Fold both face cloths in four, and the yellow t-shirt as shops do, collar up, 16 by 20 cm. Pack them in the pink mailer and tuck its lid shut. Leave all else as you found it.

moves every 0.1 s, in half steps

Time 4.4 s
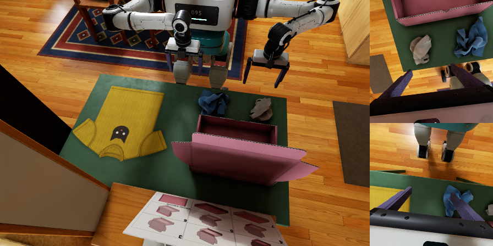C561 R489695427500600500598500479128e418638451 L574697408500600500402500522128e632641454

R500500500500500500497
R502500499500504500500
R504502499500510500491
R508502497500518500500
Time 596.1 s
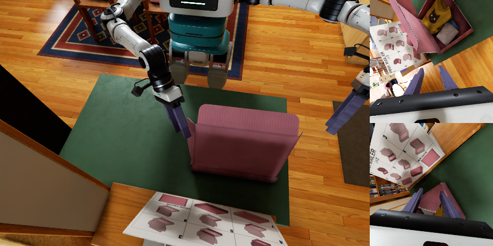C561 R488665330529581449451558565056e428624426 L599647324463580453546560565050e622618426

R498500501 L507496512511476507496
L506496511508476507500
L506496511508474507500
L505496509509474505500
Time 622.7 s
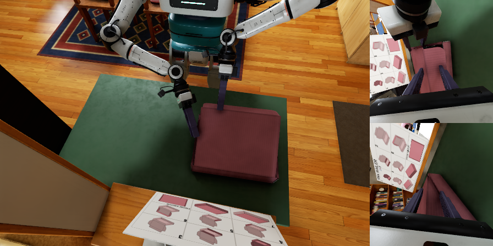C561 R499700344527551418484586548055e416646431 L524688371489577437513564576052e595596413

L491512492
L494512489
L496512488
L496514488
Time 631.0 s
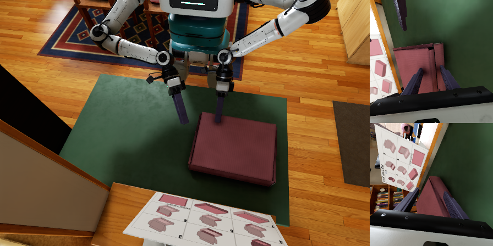C561 R487690356526552419484585550081e402652441 L524707369490583445515556582056e588603406

R472480530507502502508e477510523 L500506500504500499500e504506499
R474480528507502502500 L501508502506500501500
R471480528507502502508 L501508502506500501500
R471480528507504502500 L501508502504500499500
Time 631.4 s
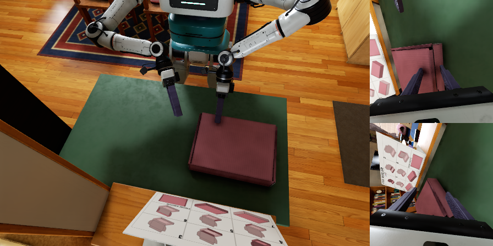C561 R481685362524557421484582554097e397651445 L524708369490585448516553583056e589604406

R472482530507504502507 L500506500504500499500
R472482530507502502500 L500506500504500499500
R471480531508502504508 L500506500504500499500
R472482532510502503500e477472513 L500506500504500499500
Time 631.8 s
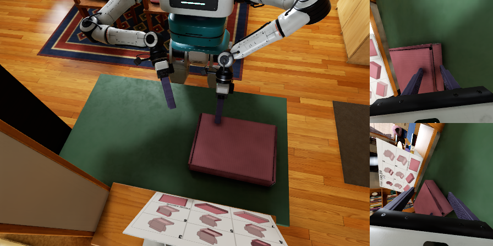C561 R475681369522562424483579559112e392647448 L524709369491586450516550585056e589603406

R472484532508504501508e478474515 L500506500504500499500e502506499
R471484531507504502500 L500506500504500499500e502506499
R472484532507502502506 L500506500504500499500e499504498
R472486530507502502500 L500504500504500499500e499502498
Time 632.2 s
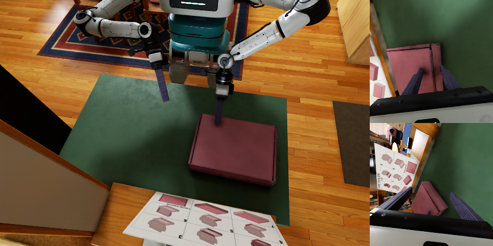C561 R469677376519566427483575564126e387642452 L524710369492588453516548586056e589604406

R477488526507502502500 L500504500e499502498
R485492520 L500504500503500500500e497502500
R490496513504502502500 L500504500e500502500
R494498505 Le497500500
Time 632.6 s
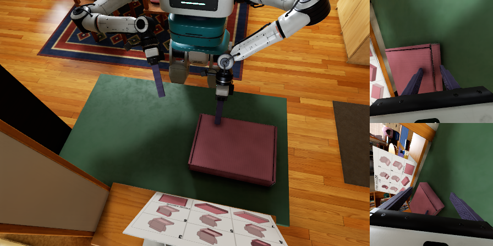C561 R465676380517568429483573566126e384640455 L524710369492588454516547587056e589604406

hold
hold
L500502500
L500504500
L500506500
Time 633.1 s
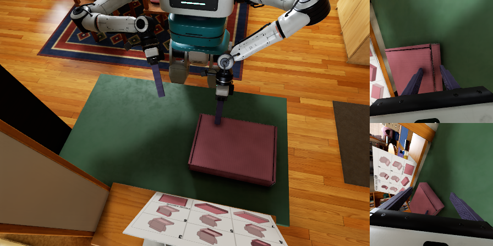C561 R465676380517569429483573566126e384640455 L524710369491588454516547587056e589604406

L500506500
L500506500
L500506500
L500506500
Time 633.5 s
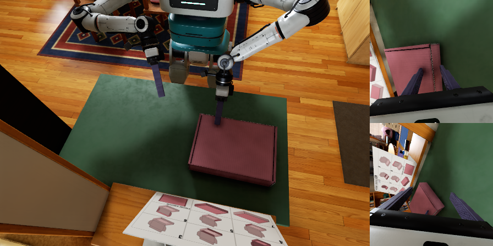C561 R465676380517568429483573566126e384640455 L524711369491588454516547587056e589605406

L500506500
hold
L500504500
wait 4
L500492500
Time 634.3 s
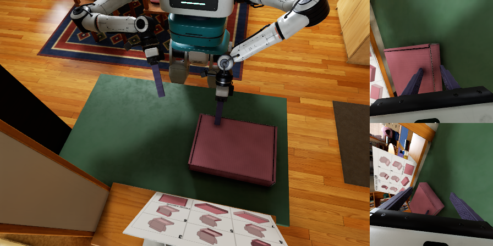C561 R465676380517568429483573566126e384640455 L524711369491588454516547587056e588605406

L500478500502500499504e508490507
L503458498
L509444498503500500516
L514440499504500499500
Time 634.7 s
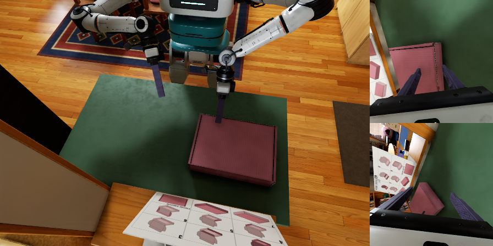C561 R465676380517569429483573566126e384640454 L525703369492589455516546587072e592600409

L522442498506498498511
L529444498506498498500
L533446497506500501510
L538450496507500499500
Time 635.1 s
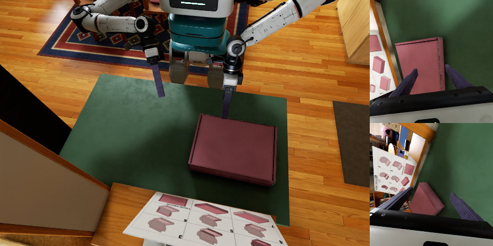C561 R465676380517568429483573566126e384640455 L531691369492591459516542589093e599593416

L540454496506498498509e539494530
L540458499506498498500
L544460501506496498508
L547462501506496498500
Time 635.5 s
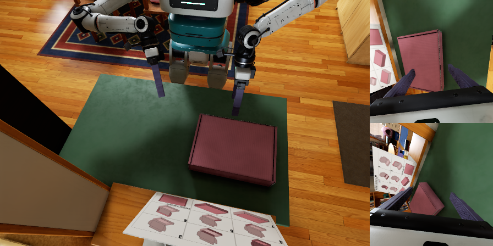C561 R465676380517568429483573566126e384640455 L540681369494593463515537592110e608592423

L550464501506496498509
L555466502506496498500
L557468504506496498506
L555474505504498499500
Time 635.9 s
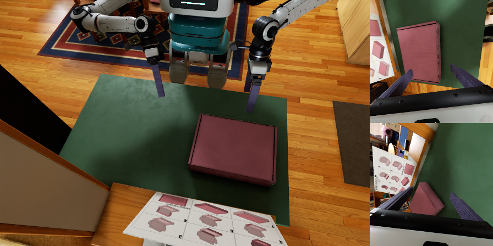C561 R465676380517568429483573566126e384640455 L552673369496594467513533593125e617594431

L549478504504498499503
L538486503504498499500
L524492501
L511496501
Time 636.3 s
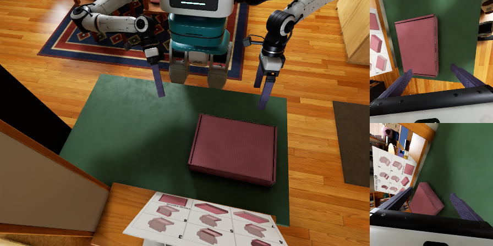C561 R465676380517569429483573566126e384640455 L560670370496595470512531594128e622597436

hold
hold
hold
hold
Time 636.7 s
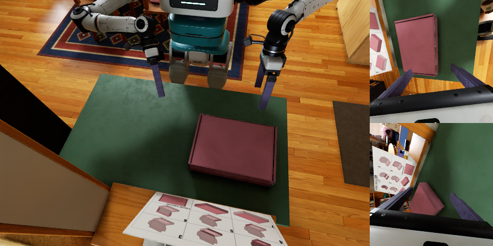C561 R465676380517569429483573566126e384640455 L560670370496595470512531594128e622597436

hold
hold
hold
hold
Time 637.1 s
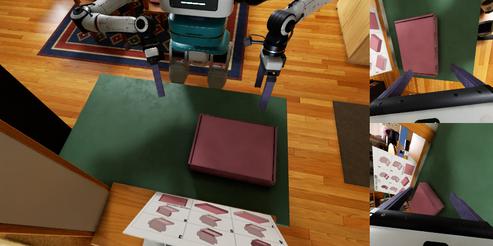C561 R465676380517568429483573566126e384640455 L560670370496595470512531594128e622597436

hold
hold
hold
hold
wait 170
done
